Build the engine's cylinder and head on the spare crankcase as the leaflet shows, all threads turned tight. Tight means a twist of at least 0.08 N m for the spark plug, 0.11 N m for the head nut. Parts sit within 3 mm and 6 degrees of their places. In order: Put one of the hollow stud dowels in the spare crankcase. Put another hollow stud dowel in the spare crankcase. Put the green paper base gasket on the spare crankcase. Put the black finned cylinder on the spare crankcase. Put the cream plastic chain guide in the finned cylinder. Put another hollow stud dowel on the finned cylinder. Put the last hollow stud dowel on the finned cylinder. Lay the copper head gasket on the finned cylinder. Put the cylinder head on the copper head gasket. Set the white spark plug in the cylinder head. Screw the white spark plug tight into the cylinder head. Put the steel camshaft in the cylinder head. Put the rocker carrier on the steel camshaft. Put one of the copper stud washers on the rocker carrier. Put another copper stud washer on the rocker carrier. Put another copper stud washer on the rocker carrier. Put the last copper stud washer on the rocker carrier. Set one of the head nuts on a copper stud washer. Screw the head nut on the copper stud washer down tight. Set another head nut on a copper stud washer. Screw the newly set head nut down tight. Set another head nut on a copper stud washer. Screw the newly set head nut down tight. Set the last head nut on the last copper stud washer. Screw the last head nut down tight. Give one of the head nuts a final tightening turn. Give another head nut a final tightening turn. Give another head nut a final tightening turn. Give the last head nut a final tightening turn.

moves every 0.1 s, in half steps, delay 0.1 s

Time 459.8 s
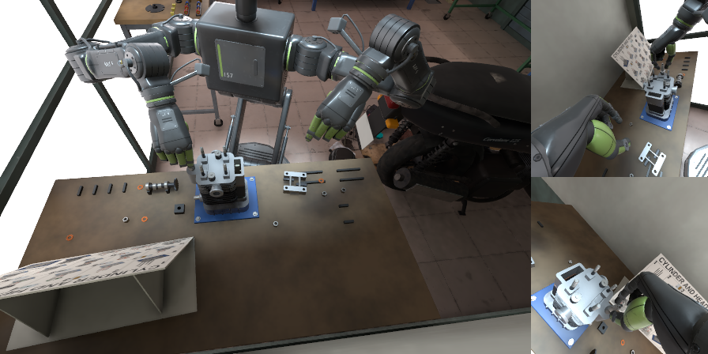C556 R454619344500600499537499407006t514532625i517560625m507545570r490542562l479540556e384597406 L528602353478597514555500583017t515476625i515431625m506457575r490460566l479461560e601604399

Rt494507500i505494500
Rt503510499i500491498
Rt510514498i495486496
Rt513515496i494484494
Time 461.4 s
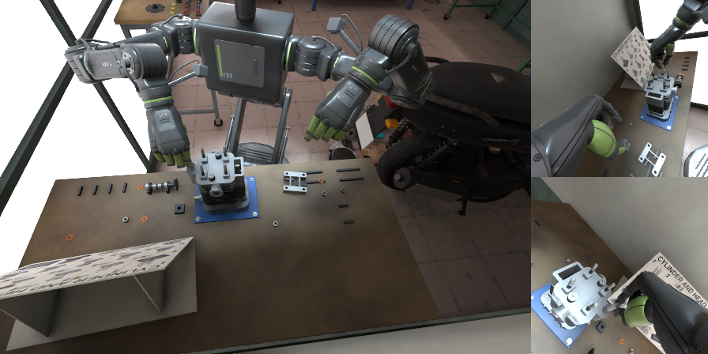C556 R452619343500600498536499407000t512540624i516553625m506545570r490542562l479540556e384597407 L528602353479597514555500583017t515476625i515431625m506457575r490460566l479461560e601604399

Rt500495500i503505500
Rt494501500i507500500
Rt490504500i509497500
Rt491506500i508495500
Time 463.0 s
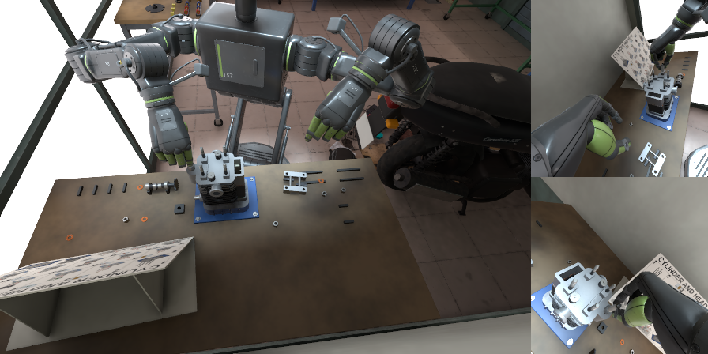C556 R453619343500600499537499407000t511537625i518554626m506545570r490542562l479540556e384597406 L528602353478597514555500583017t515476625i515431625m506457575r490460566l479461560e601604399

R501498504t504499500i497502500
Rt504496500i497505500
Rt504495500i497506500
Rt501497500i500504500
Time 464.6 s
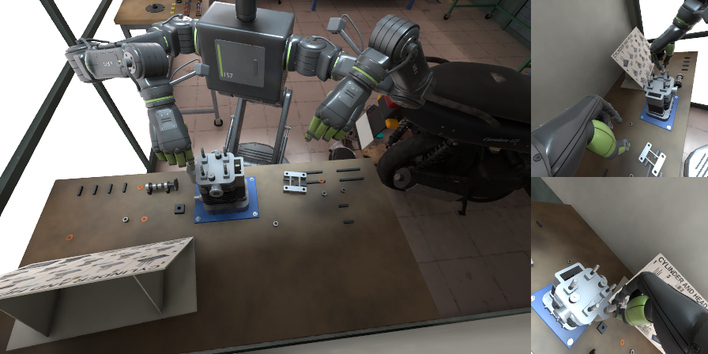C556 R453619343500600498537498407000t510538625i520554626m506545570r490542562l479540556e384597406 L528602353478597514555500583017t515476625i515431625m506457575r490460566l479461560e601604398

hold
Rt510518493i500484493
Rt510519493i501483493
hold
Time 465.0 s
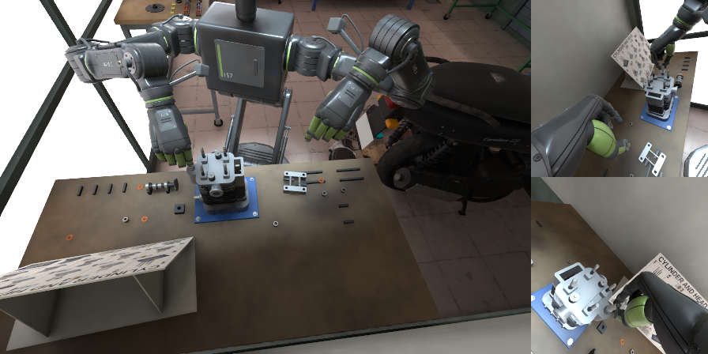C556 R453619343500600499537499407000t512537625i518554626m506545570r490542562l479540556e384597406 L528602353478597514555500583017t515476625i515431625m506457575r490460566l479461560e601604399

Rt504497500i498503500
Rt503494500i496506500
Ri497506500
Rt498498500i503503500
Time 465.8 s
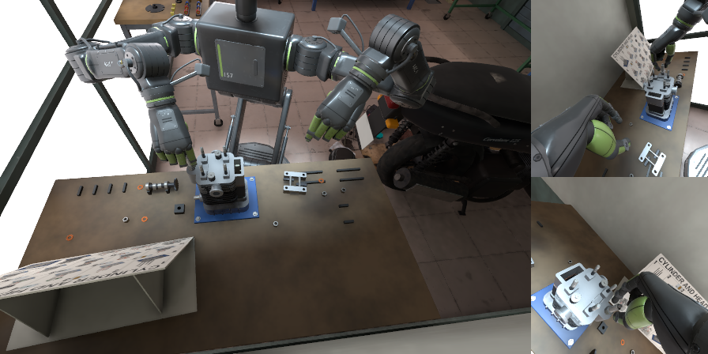C556 R454619344500600499537499407002t506535625i525558626m506545570r490542562l479540556e384597406 L528602353478597514555500583017t515476625i515431625m506457575r490460566l479461560e601604399

Rt509513498i495487496
Rt514516497i494484494
Rt515509498i495489496
Rt514509498
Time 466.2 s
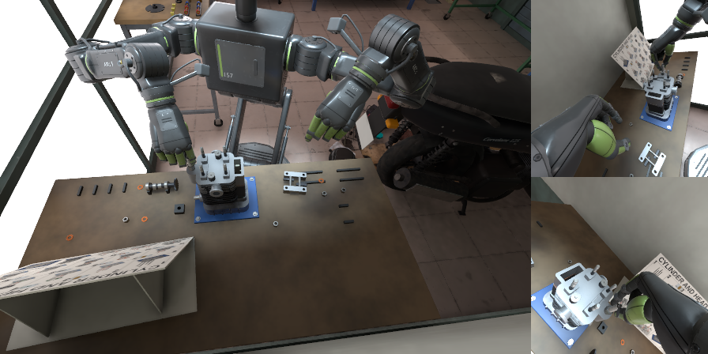C556 R454619344500600498537498407000t508540625i524552626m506545570r490542562l479540556e384597406 L528602353478597514555500583017t515476625i515431625m506457575r490460566l479461560e601604398

Rt514511497i496488495
R500500503t513514495i498487494
Rt512516494
Rt512517494i499485493
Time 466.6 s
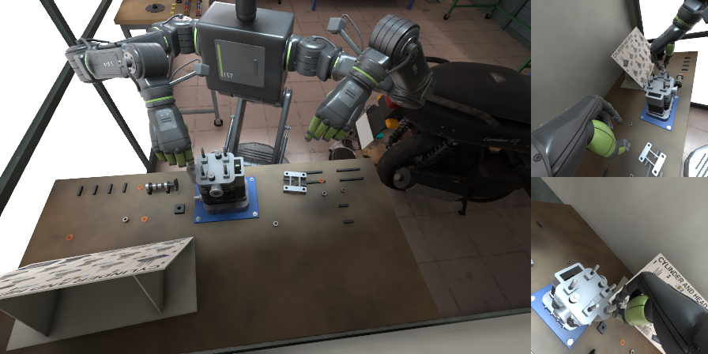C556 R453619343500600498537498407000t511538625i521554626m506545570r490542562l479540556e384597406 L528602353478597514555500583017t515476625i515431625m506457575r490460566l479461560e601604398

Rt511518493i499484492
Ri499483493
Rt510518493
Rt504498500i494503500
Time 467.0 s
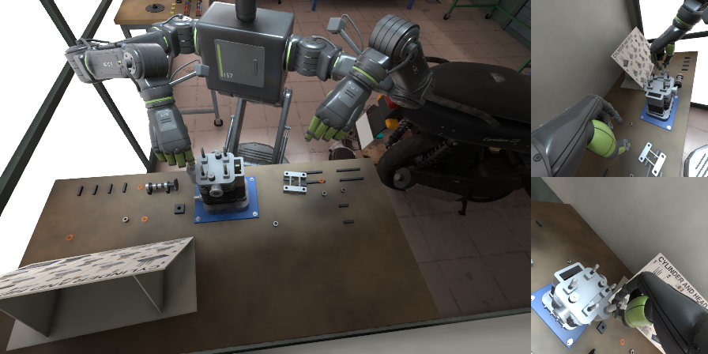C556 R453619343500600498537499407000t511538625i523554626m506545570r490542562l479540556e384597406 L528602353478597514555500583017t515476625i515431625m506457575r490460566l479461560e601604399

Rt504494501i492506500
Rt504494500i493507499
Rt501497500i500504500
Rt495500500i506501500
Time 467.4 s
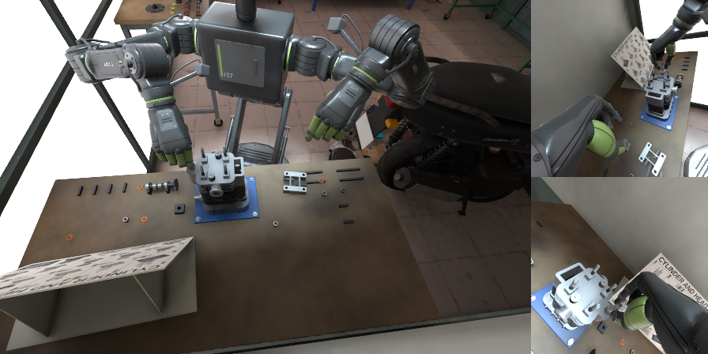C556 R454619344500600499537499407005t514532625i516559625m507545570r490542562l479540556e384597406 L528602353478597514555500583017t515476625i515431625m506457575r490460566l479461560e601604399

Rt491504500i509497500
Rt491506500i509495500
Rt497508499i504493499
Rt506511499i498489498
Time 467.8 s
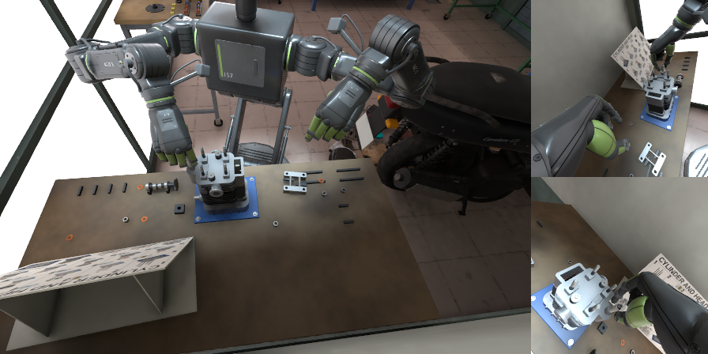C556 R454619344500600499537499407000t505536625i526557626m506545570r490542562l479540556e384597406 L528602353478597514555500583017t515476625i515431625m506457575r490460566l479461560e601604398

Rt513515497i494484495
Rt515510498i494488496
Rt514509498
hold
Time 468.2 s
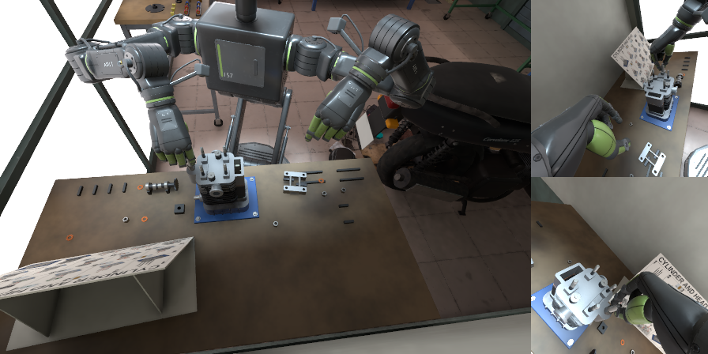C556 R454619343500600498537498407000t509540625i522553626m506545570r490542562l479540556e384597406 L528602353478597514555500583017t515476625i515431625m506457575r490460566l479461560e601604398

Rt513512496i499488495
Rt512514495i499487494
Rt512516494i499485493
Rt511516494i499484493
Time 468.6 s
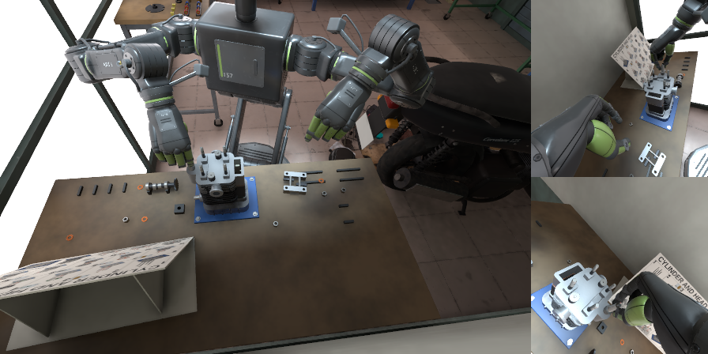C556 R453619343500600498537498407000t510539625i520554626m506545570r490542562l479540556e384597406 L528602353478597514555500583017t515476625i515431625m506457575r490460566l479461560e601604398

Rt511517493
hold
Rt504496501i499503501
Rt503492501i498505500
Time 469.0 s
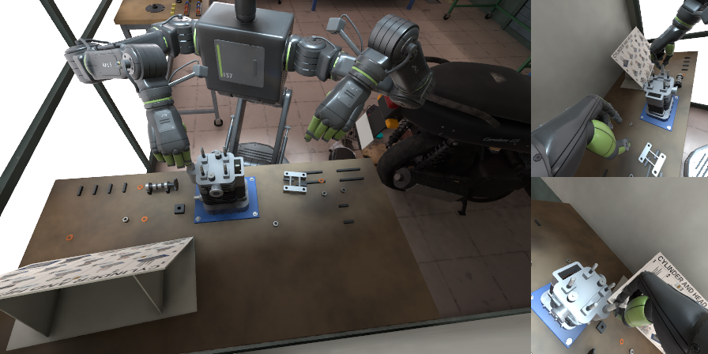C556 R452619343500600498536499407000t512542623i518553625m506545570r490542562l479540556e384598407 L528602353479597514555500583017t515476625i515431625m506457575r490460566l479461560e601604399

Rt503490501i498507500
Rt503493501i500505500
Rt497498500i504503500
Rt492503500i508499500
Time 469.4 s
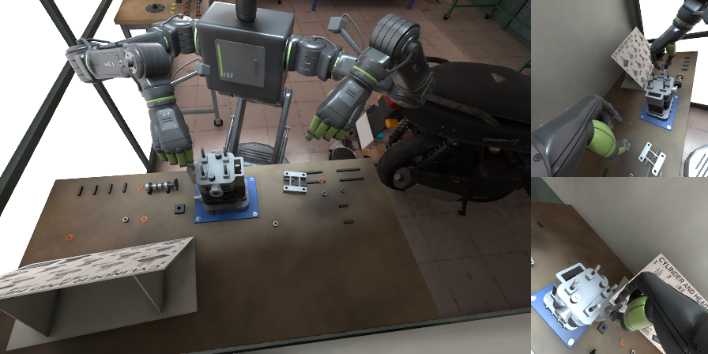C556 R454619344500600498537499407006t514532625i516560626m506545570r490542562l479540556e384597406 L528602354478597514555500583017t515476625i515431625m506457575r490460566l479461560e601604399

Rt490506500i509496500
Rt494507500i506494500
Rt502510499i500491498
Rt511514498i495486496
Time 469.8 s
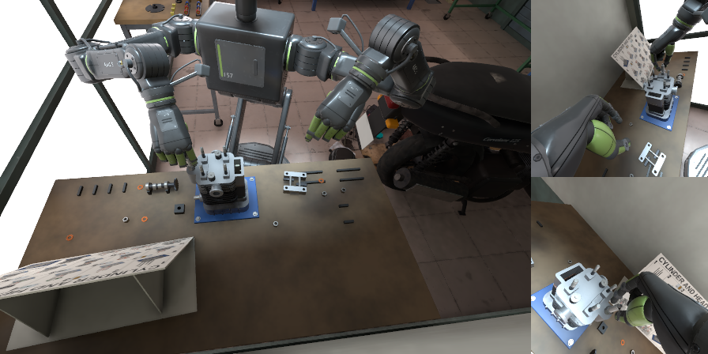C556 R454619344500600499537499407000t505537625i526555626m506545570r490542562l479540556e384597406 L528602353478597514555500583017t515476625i515431625m506457575r490460566l479461560e601604398

Rt514515496i494484494
Rt515508498i496489496
Rt514509498i497490496
Rt514510497
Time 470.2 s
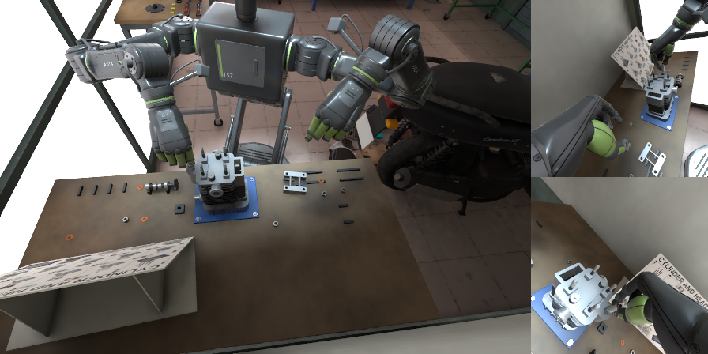C556 R453619343500600498537498407000t509540625i521553626m506545570r490542562l479540556e384598406 L528602353478597514555500583017t515476625i515431625m506457575r490460566l479461560e601604398

Rt512513495i498487494
Rt511514495
Rt511515494i500485493
Rt510516494
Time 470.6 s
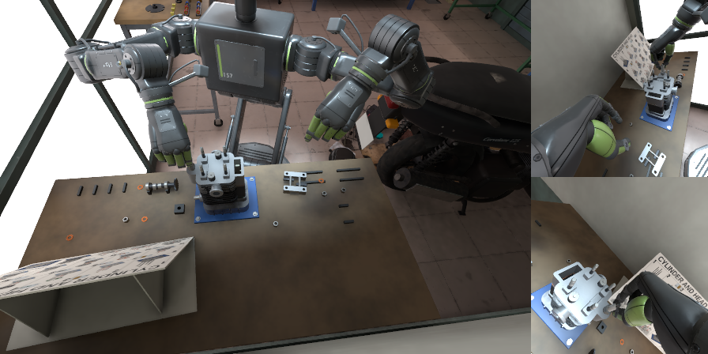C556 R453619343500600498537498407000t512539625i518554625m506545570r490542562l479540556e384598406 L528602353478597514555500583017t515476625i515431625m506457575r490460566l479461560e601604399

Rt509516493i501485493
Ri501485494
Rt503495501i499504501
Rt503492501i499508501
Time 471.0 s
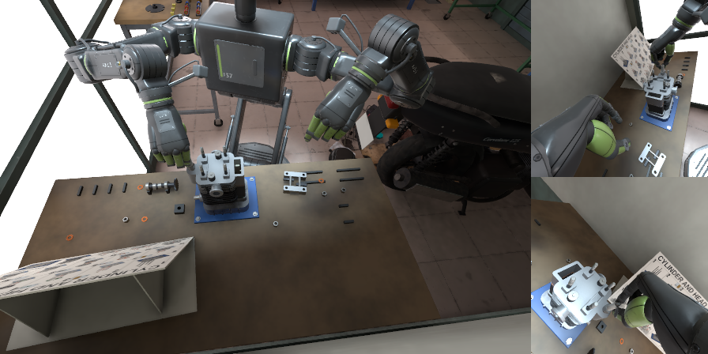C556 R452619343500600498536499407000t513540624i516553625m506545570r490542562l479540556e384598407 L528602353479597514555500583017t515476625i515431625m506457575r490460566l479461560e601604399

Rt502492501
Rt499496500i502504500
Rt493501500i507500500
Rt490504500i509497500
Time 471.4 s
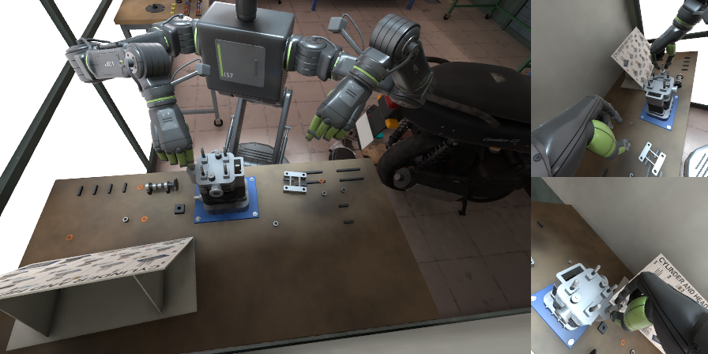C556 R454619344500600498537499407005t513532625i517560626m506545570r490542562l479540556e384597406 L528602354478597514555500583017t515476625i515431625m506457575r490460566l479461560e601604399

Rt491506500i508495500
Rt499508500i502493499
Rt508512499i497488497
Rt514516497i494484495
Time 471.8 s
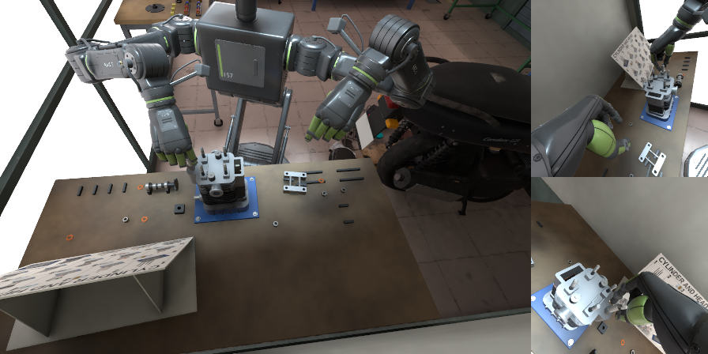C556 R454619344500600499537499407000t505539625i525554625m506545570r490542562l479540556e384597406 L528602353478597514555500583017t515476625i515431625m506457575r490460566l479461560e601604398

Rt516509498i496489496
Rt515509498
Rt514511497i497489495
Rt513513496i497487494
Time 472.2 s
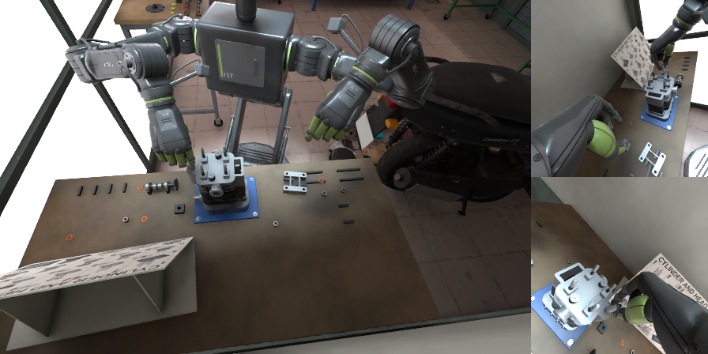C556 R453619343500600498537498407000t509539626i523553626m506545570r490542562l479540556e384597406 L528602353478597514555500583017t515476625i515431625m506457575r490460566l479461560e601604398

Rt512515494
Rt512516493i499485493
Rt511517493i499484493
Rt511518493
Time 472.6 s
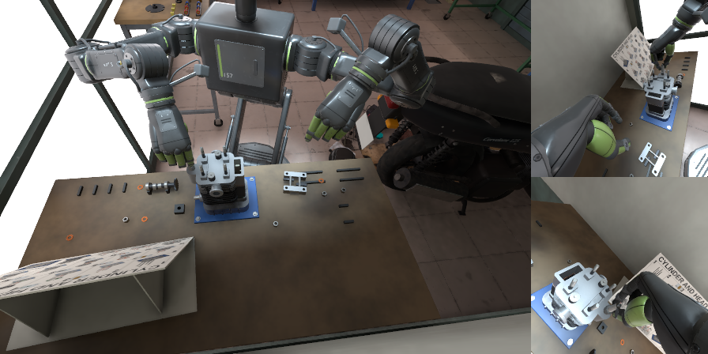C556 R453619343500600499537499407000t511538625i520554626m506545570r490542562l479540556e384598406 L528602353478597514555500583017t515476625i515431625m506457575r490460566l479461560e601604399

hold
Rt505499500i497502500
Rt505496500i497505500
Rt505494500i497506500
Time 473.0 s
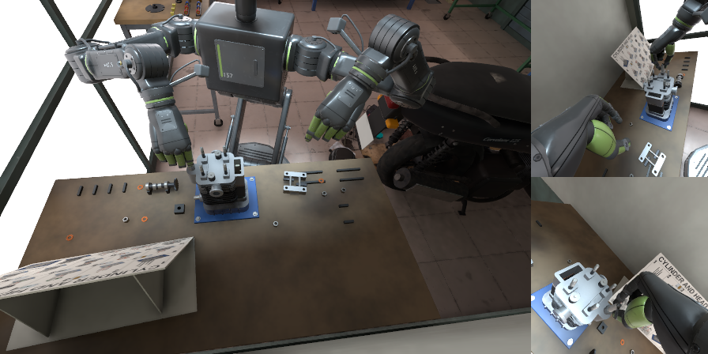C556 R453619343500600499537499407000t511536625i518555626m506545570r490542562l479540556e384598406 L528602353478597514555500583017t515476625i515431625m506457575r490460566l479461560e601604399

Rt502496500i501504500
Rt495500500i505502500
Rt490503500i508498500
Rt490506500i509495500
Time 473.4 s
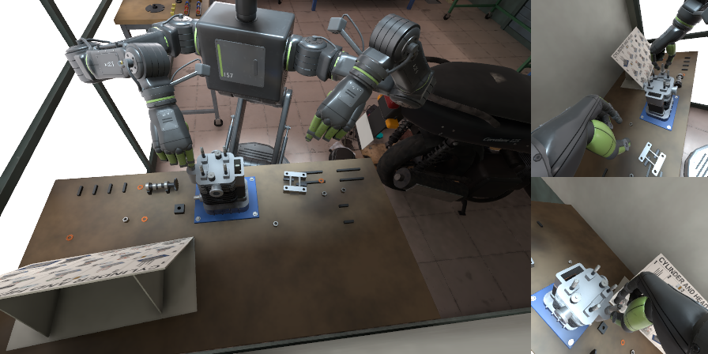C556 R454619344500600499537499407005t512532625i520560626m506545570r490542562l479540556e384597406 L528602353478597514555500583017t515476625i515431625m506457575r490460566l479461560e601604399

Rt496507500i505494500
Rt505511499i499490498
Rt512515498i494485495
Rt513515497i494484494
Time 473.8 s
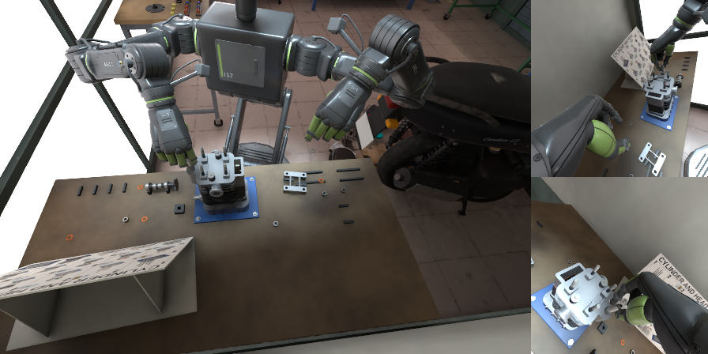C556 R454619344500600499537499407000t507540625i525552625m506545570r490542562l479540556e384597406 L528602353478597514555500583017t515476625i515431625m506457575r490460566l479461560e601604398

Rt514509498i495489496
hold
Rt514511496
Rt513513495i499487494
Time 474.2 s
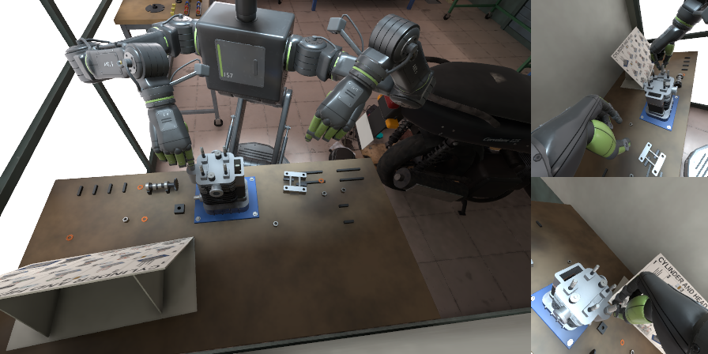C556 R453619343500600498537498407000t510539625i520554626m506545570r490542562l479540556e384597406 L528602353478597514555500583017t515476625i515431625m506457575r490460566l479461560e601604398

Rt512515494i499486493
Rt511515494i500485493
Rt510516494
Rt509516494
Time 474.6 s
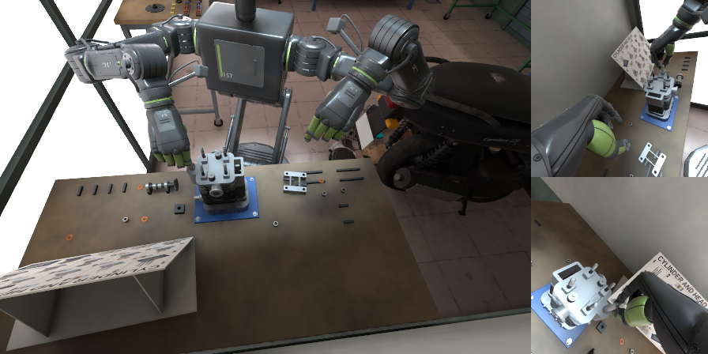C556 R452619343500600498536499407000t513540624i517553625m506545570r490542562l479540556e384598407 L528602353479597514555500583017t515476625i515431625m506457575r490460566l479461560e601604399

Ri501485494
Rt503494501i498505501
Rt503491501i498508501
Rt502491501
Rt498495500i503504500
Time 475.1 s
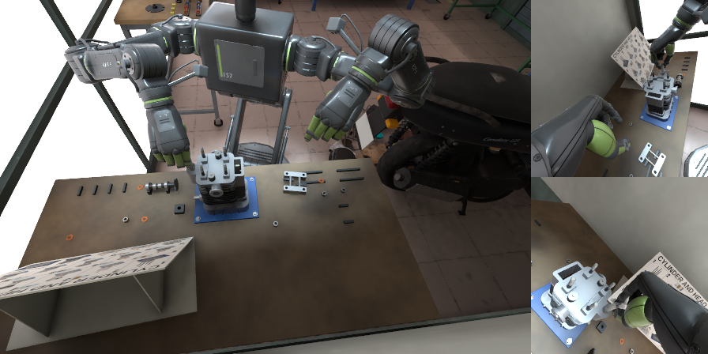C556 R453619343500600499537499407000t513537625i516556626m506545570r490542562l479540556e384597407 L528602353479597514555500583017t515476625i515431625m506457575r490460566l479461560e601604399

Rt493501500i508499500
Rt490505500i510496500
Rt493507500i507494500
Rt501509499i501492498
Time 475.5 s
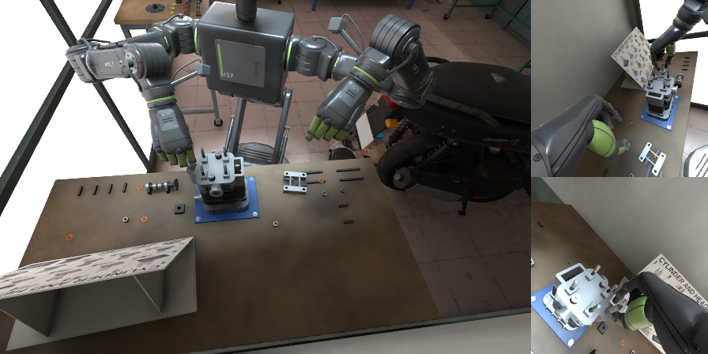C556 R454619344500600499537499407003t508533625i523558626m506545570r490542562l479540556e384597406 L528602353478597514555500583017t515476625i515431625m506457575r490460566l479461560e601604399

Rt509513498i495487496
Rt514515497i494484494
Rt515509498i496489496
hold
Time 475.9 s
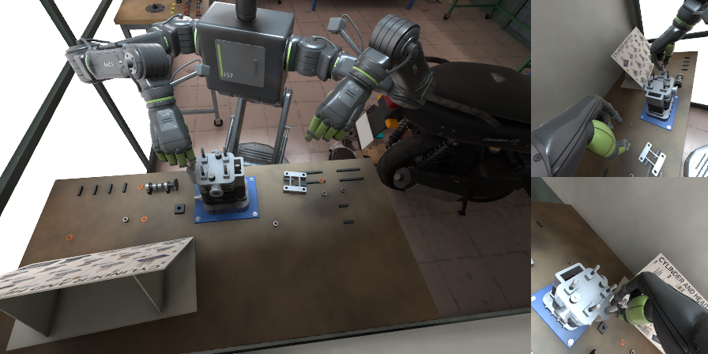C556 R454619344500600499537499407000t507540625i524552625m506545570r490542562l479540556e384597406 L528602353478597514555500583017t515476625i515431625m506457575r490460566l479461560e601604398

Rt514511497i497489495
Rt513513496i497487494
Rt512515494i497486493
Rt512516494i498485493
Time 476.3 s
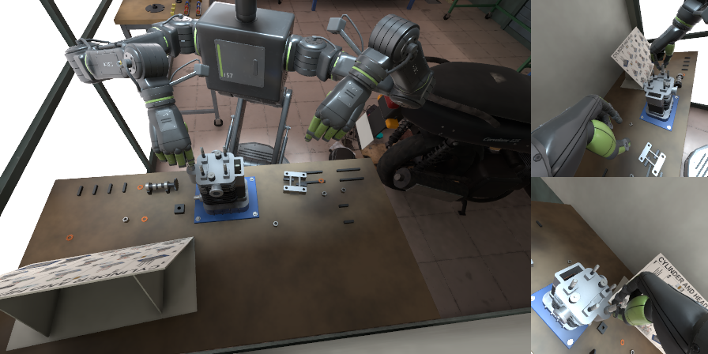C556 R453619343500600498537498407000t510538625i521554626m506545570r490542562l479540556e384597406 L528602353478597514555500583017t515476625i515431625m506457575r490460566l479461560e601604398

Rt511517493i499484493
Rt510519493
hold
Rt503498500i500503500
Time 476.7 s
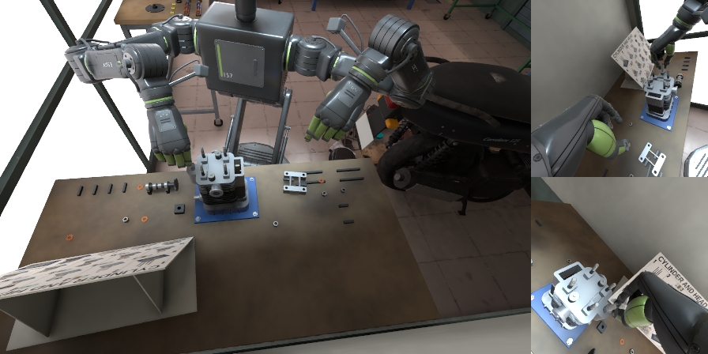C556 R453619343500600499537499407000t513538625i516554625m506545570r490542562l479540556e384598407 L528602353479597514555500583017t515476625i515431625m506457575r490460566l479461560e601604398

Rt502494500i499506500
Rt502494500i499506500
Rt500496500i502504500
Rt494500500i506501500
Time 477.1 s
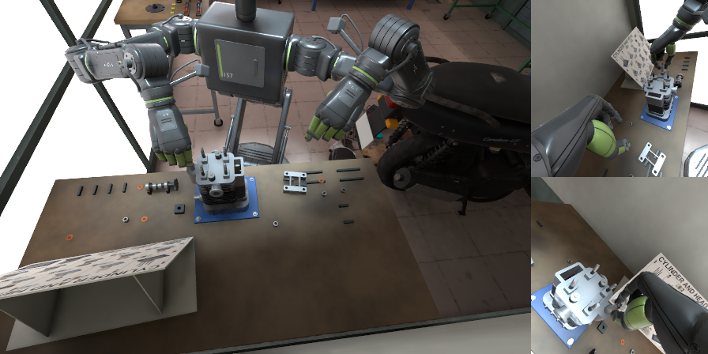C556 R454619344500600499537499407004t514533625i516558625m507545570r490542562l479540556e384597406 L528602353478597514555500583017t515476625i515431625m506457575r490460566l479461560e601604399

Rt490504500i509497500
Rt491506500i509495500
Rt497508500i503493500
Rt506512499i497489498
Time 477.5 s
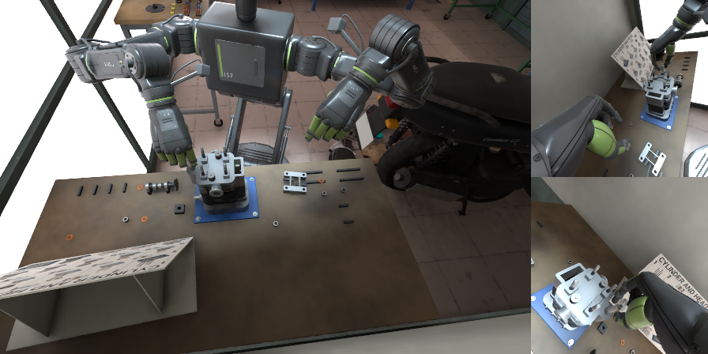C556 R454619344500600499537499407002t505534625i525557625m506545570r490542562l479540556e384597406 L528602353478597514555500583017t515476625i515431625m506457575r490460566l479461560e601604398

Rt513515497i494484495
Rt516510498i495488496
Ri496489496
Rt514509497i497489495
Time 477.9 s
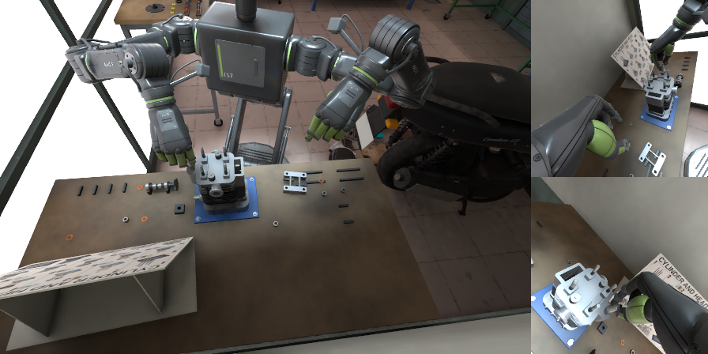C556 R454619343500600498537498407000t508541625i523552626m506545570r490542562l479540556e384597406 L528602353478597514555500583017t515476625i515431625m506457575r490460566l479461560e601604398

Rt513512496
Rt512514495i499487494
Rt511514494i499485493
Rt511515494
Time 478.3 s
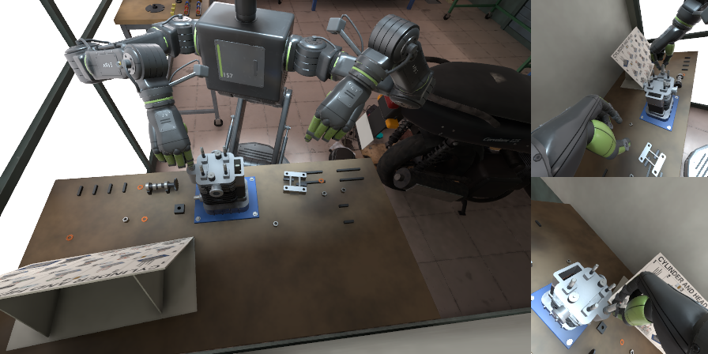C556 R453619343500600498537498407000t511540625i521554626m506545570r490542562l479540556e384598406 L528602353478597514555500583017t515476625i515431625m506457575r490460566l479461560e601604399

Rt510516494i498483493
Rt510516494
Rt505496501i497502500
Rt504493501i500506501
Rt503491501i499508500
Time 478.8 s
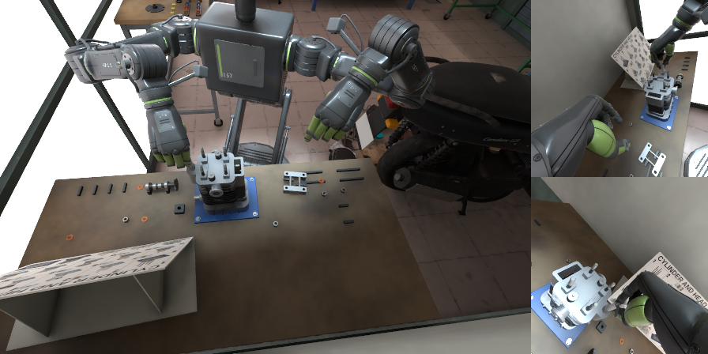C556 R452619343500600498536499407000t513541624i516553625m506545570r490542562l479540556e384598407 L528602353479597514555500583017t515476625i515431625m506457575r490460566l479461560e601604399

R506498505t502494500i500505500
Rt496499500i504502500
Rt491502500i508499500
Rt490505500i509496500
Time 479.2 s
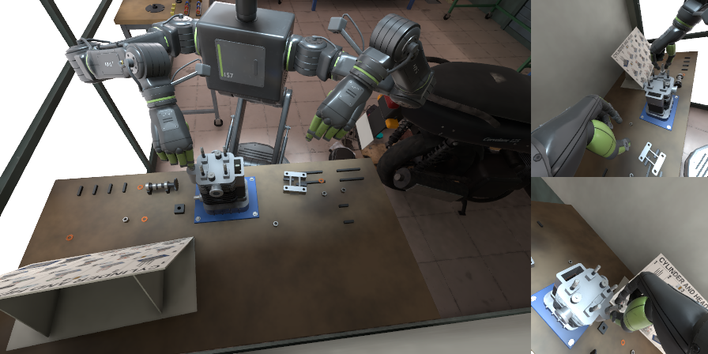C556 R454619344500600498537499407006t514532625i517560626m506545570r490542562l479540556e384598406 L528602354478597514555500583017t515476625i515431625m506457575r490460566l479461560e601604399

Rt494507500i506494500
Rt503510499i500491498
Rt511514498i495486496
Rt514515496i494484494
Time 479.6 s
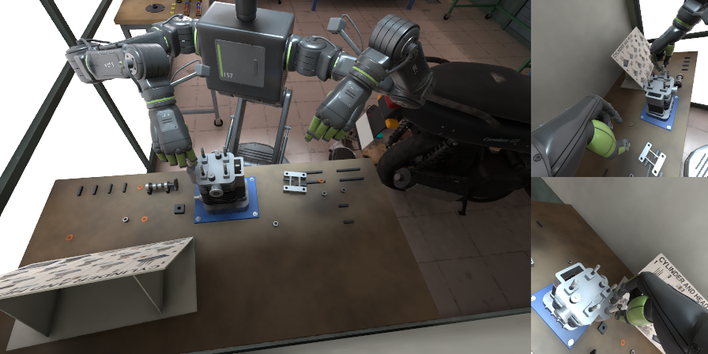C556 R454619344500600499537499407000t505539625i525554625m506545570r490542562l479540556e384598406 L528602353478597514555500583017t515476625i515431625m506457575r490460566l479461560e601604398

Rt515509498i496489496
Ri497490496
Rt514511497
Rt513513495i498487494
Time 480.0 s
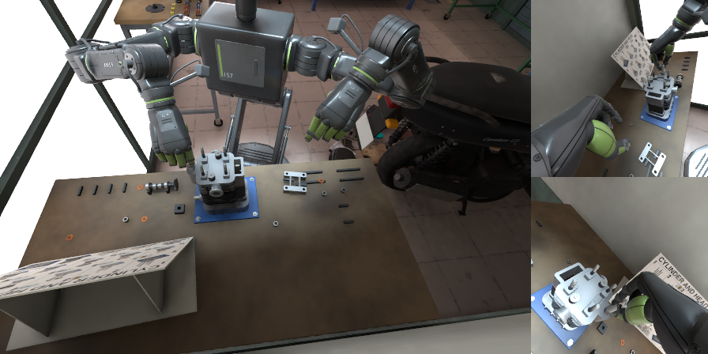C556 R453619343500600498537498407000t509539625i521553626m506545570r490542562l479540556e384598406 L528602353478597514555500583017t515476625i515431625m506457575r490460566l479461560e601604398

Rt512514495
Rt511515494i500485493
Rt510515494
Rt509515494
